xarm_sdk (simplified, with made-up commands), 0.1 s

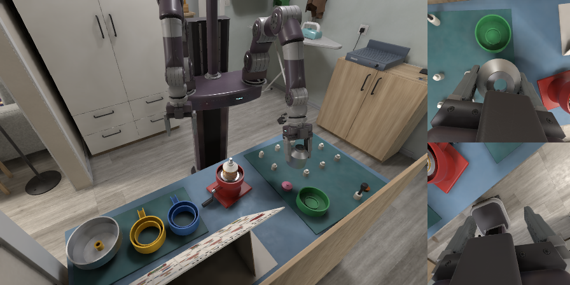R 310 -244 211, 14 -3 -99, -21 -98 0, 94. L 543 158 167, 45 -3 -89, -6 -100 0, 72. Base. Camera 1025 -317 740, -74 21 -64, 29 96 -1
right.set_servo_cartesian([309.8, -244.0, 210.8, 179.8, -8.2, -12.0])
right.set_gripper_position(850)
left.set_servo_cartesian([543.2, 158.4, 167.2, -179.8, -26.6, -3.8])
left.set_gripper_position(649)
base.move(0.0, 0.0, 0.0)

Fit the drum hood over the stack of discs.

right.set_servo_cartesian([309.7, -243.9, 210.9, 179.9, -8.3, -12.0])
left.set_servo_cartesian([532.9, 100.6, 186.3, -179.8, -26.5, -10.8])
left.set_gripper_position(606)
